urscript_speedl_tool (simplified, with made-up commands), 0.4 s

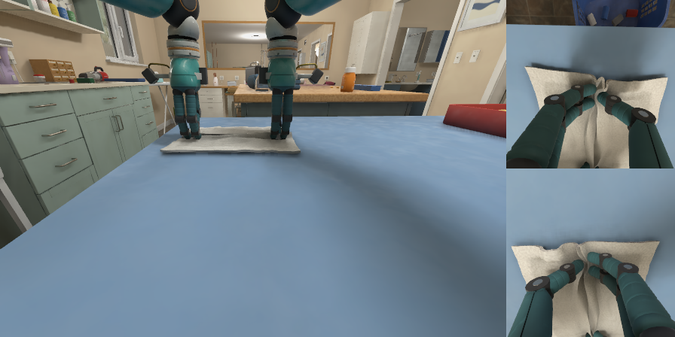R 58 111 452, 0 100 -2, 2 -2 -100, 4, tips 0 -18 145, 12 3 147, -12 3 147. L -136 111 444, -1 100 -3, -2 3 100, 1, tips 0 18 144, 12 0 145, -12 -1 145. Base. Head 0 24. Camera 130, 0 41 91, 100 0 0

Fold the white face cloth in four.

right: speedl(in_tool([0.000, 0.001, -0.021, 0.00, 0.00, 0.00]), a=5)
right: rq_move(255)
right: set_thumb([0.000, 0.015, -0.008])
right: set_index([0.000, -0.014, -0.008])
right: set_middle([0.000, -0.011, -0.008])
left: speedl(in_tool([0.001, 0.001, -0.021, 0.00, 0.00, 0.00]), a=5)
left: rq_move(255)
left: set_thumb([0.000, 0.000, 0.000])
left: set_index([0.000, 0.000, 0.000])
left: set_middle([0.000, 0.000, 0.000])
set_base([0.000, 0.000, 0.000])
set_head([0.00, 0.00])
